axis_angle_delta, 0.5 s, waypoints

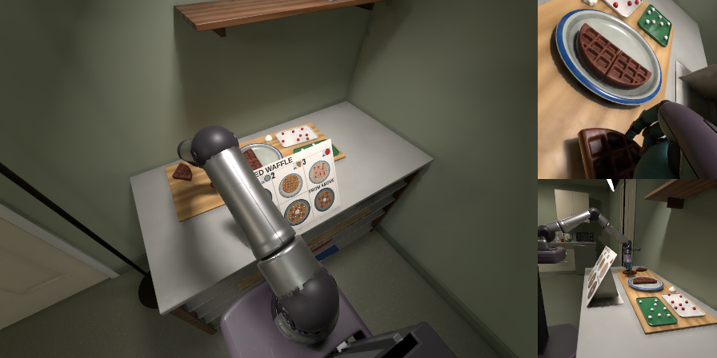R 657 -16 60, 1 9 -100, -14 -99 -9, 34, tips 15 12 124, 15 79 125, 6 44 69, -10 40 61, -21 40 55. Base. Camera 11 117 806, 56 -32 -76, -49 -87 0

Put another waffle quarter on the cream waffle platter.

position: 3.5 -8.6 2.5; rotation: -0.01 0.00 1.00 18.1; gripper: 2.0; thumb: 0.0 0.8 -0.1; index: 0.1 -0.7 -0.1; middle: 0.0 0.0 -0.4; ring: 0.0 0.1 -0.3; little: 0.0 0.0 -0.2
base: 0.0 0.0 0.0
